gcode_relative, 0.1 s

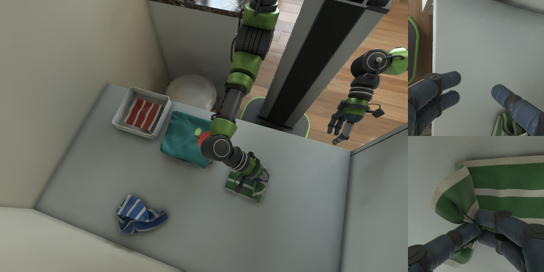R 519 -42 63, -2 36 -93, 7 -93 -36, 0, tips 0 -6 141, 12 7 144, -12 7 144. L 283 148 127, 42 6 -91, 89 14 42, 33, tips 0 25 146, 12 -24 147, -12 -25 147. Base. Camera 709 -109 831, -32 -20 -93, -43 90 -5

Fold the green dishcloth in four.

T1 G91 G1 X-0.1 Y-4.5 Z-4.3 A1.5 B0.1 C0.0 S0.0
